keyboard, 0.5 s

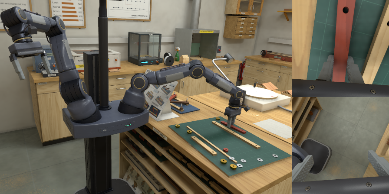R -421 234 891, 36 91 -20, -48 0 -88, 110. L 582 652 1373, 0 100 -1, -83 0 -56, 25. Base. Camera 675, 1 33 94, 100 -4 0

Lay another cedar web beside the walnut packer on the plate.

L> a6 r31 w6 q3 x12
